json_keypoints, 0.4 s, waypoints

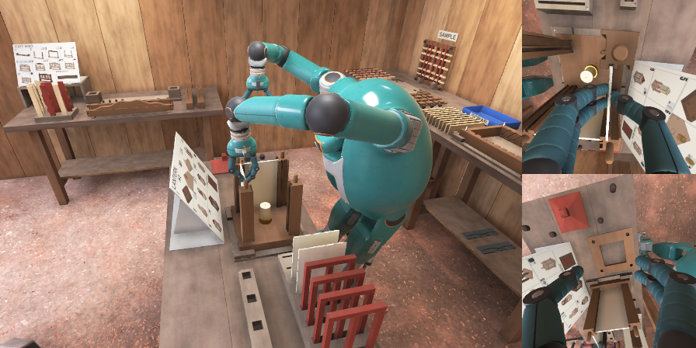R 357 -280 292, 0 1 -100, -99 15 0, 73, tips 0 -46 146, 12 45 146, -12 45 146. L 478 103 213, -5 -3 -100, 100 1 -5, 0, tips 0 8 144, 12 -6 146, -12 -6 146. Base. Camera 599 964 766, -17 -83 -53, -98 20 -1
{"right": {"points": [357.0, -281.0, 411.8, 402.9, -287.3, 291.8, 310.8, -273.0, 291.9], "thumb": [0.0, -45.6, 145.6], "index": [11.5, 44.6, 146.3], "middle": [-11.5, 44.8, 146.2]}, "left": {"points": [484.2, 106.7, 332.8, 488.1, 103.4, 212.5, 468.1, 103.2, 213.5], "thumb": [0.0, 8.1, 144.5], "index": [11.5, -6.4, 145.8], "middle": [-11.5, -6.4, 146.0]}, "base": [0.0, 0.0, 0.000]}

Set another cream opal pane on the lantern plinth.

{"right": {"points": [356.9, -281.1, 411.9, 403.0, -287.4, 291.8, 310.4, -273.1, 292.0], "thumb": [0.0, -45.9, 145.1], "index": [11.5, 45.0, 146.3], "middle": [-11.5, 45.2, 145.9]}, "left": {"points": [483.7, 106.9, 329.6, 487.8, 103.5, 209.3, 467.8, 103.4, 210.3], "thumb": [0.0, 5.1, 142.5], "index": [11.5, -4.0, 144.3], "middle": [-11.5, -3.4, 144.6]}, "base": [-0.1, 0.0, 0.000]}
